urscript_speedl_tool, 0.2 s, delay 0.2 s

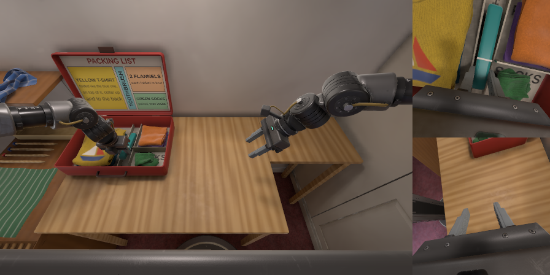R 158 471 326, -58 82 1, 1 0 100, 55. L -381 637 413, 0 98 17, 100 0 0, 29. Base. Head 0 52. Camera 691, 0 79 62, 100 0 0

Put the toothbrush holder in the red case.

speedl(in_tool([0.000, 0.000, 0.000, 0.00, 0.00, 0.00]), a=5) # right
rq_move(128) # right
speedl(in_tool([-0.002, 0.002, 0.020, 0.00, 0.00, 0.00]), a=5) # left
rq_move(211) # left
set_base([0.000, 0.000, 0.00])
set_head([0.00, 0.00])
